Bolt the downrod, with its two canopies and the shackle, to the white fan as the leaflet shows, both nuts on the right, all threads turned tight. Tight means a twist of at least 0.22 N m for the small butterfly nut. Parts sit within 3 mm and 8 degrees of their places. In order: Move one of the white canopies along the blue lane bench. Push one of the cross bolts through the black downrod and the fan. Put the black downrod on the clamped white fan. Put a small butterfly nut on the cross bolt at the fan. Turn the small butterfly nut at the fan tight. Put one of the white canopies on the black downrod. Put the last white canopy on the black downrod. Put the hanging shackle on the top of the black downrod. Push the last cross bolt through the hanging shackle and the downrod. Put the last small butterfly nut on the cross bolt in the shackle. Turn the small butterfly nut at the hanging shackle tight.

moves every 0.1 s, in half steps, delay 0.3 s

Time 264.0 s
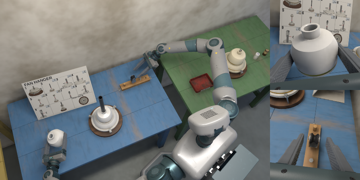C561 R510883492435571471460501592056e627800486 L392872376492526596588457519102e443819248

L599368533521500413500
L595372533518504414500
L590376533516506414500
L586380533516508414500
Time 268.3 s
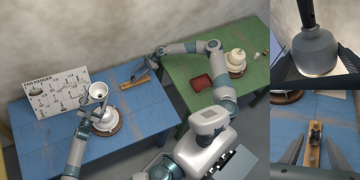C561 R510886492435571471460500592056e627802486 L458805418535466587407500537102e433815275

L501510498
hold
hold
hold
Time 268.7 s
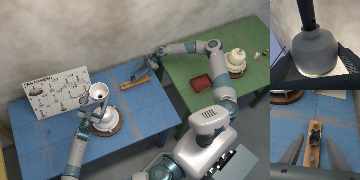C561 R510886492435571471460500592056e627802486 L458807418535466587407500537102e433815275

hold
L503526499
L503554499
L503590499
L501612498
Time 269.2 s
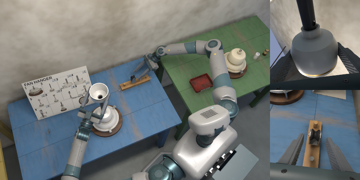C561 R510886492435571471460500592056e627802486 L458808418535466587407500537102e433816275

L501626498e510554524
L502630496e512556529
L503630499e513556531
L503626499e515556532
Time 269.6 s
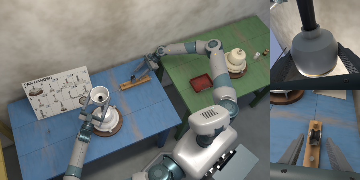C561 R510886492435571472460500592056e627802486 L458822418535466587407500537102e435823277

L503604499
L503578499
L503546499
L501528498
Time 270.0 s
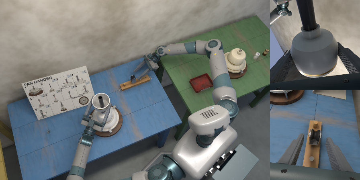C561 R510886492435571472460500592056e627802486 L458843418535466587407500537102e437832282

hold
hold
hold
hold
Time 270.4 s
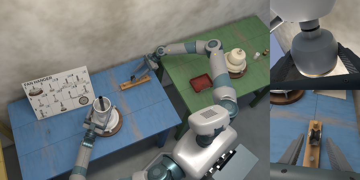C561 R510886492435571471460500592056e627802486 L458851418535466587407500537102e438835283

R495508496
R490518494
R479536489
R473550487
R471556486
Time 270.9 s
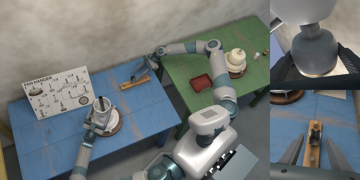C561 R509887492435571471460500592056e626803486 L458852418535466587407500537102e438835283

R472554484
R479544487
R483532489
R491518496
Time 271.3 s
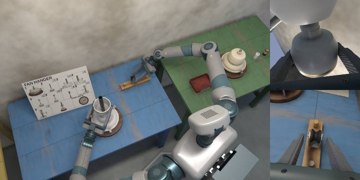C561 R505896490435571471460501592056e621809485 L458852418535466587407500537102e438835283

Re486504498
R499502497
hold
hold
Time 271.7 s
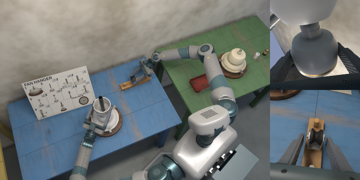C561 R503900489435571471460501592056e618812485 L458852418535466587407500537102e438835283

R501498498500500500460
R501498498500500500460
R501498498500500500461
hold
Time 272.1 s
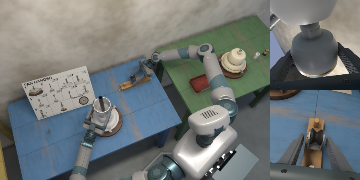C561 R502900489435571471460500592039e617811485 L458852418535466587407500537102e438835283

R501496498
R503486499
R503472499
R503454499
R501442498
R501442498
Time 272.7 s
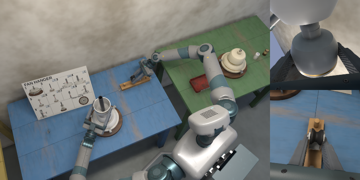C561 R503899489435571471460500592032e618810485 L458852418535466587407500537102e438835283

R501450498
R503468499
hold
R501492498
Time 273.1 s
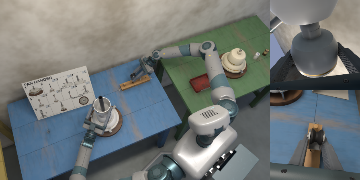C561 R502891489435571472460500592032e619805486 L458852418535466587407500537102e438835283

hold
hold
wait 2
R497470486 L503500499500500500526
R493440469 L502500496
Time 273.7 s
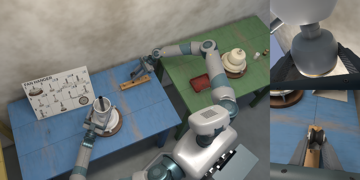C561 R502889489435571471460501592032e620803486 L458852418535466587407500537102e438835283

R485400448 L497496481
R479372431e493400501 L489492463
R471356419e486384496 L480486440
R467350413500498500500e478378491 L472486426
R462352408 L469486418
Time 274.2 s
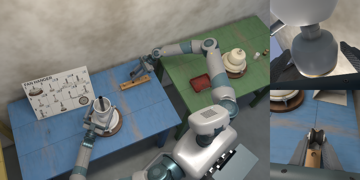C561 R501880484435571472460500592032e621794486 L458852417535466587407500537128e438835282

R460354408 L470484416
R457356404 L473484424
R454360403 L477486434
R449364399500498500500e445388460 L485490457
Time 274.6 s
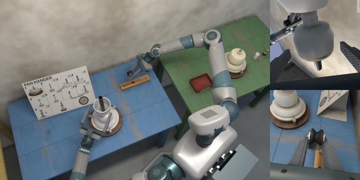C561 R495857471435571472460500592032e617774484 L453850406534466587407500537128e438830272

R443368398e439394455
R437372396e433396448
R434378393e429404442
R429384388499498502500e423410435
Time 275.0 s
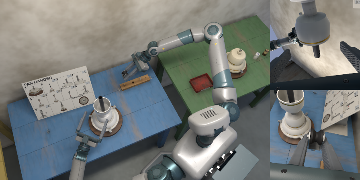C561 R487835455435571471460500591032e610755478 L450848396534466587407500537128e439826265

R424390386e418418431
R417402383e409428427
R409416380e401440424
R406452387e394460426
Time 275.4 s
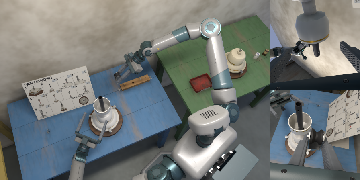C561 R476816438436571471459500591032e598739468 L449848396535466587407500537128e439826265

R412486399
R438518431
R468534463
R492530488
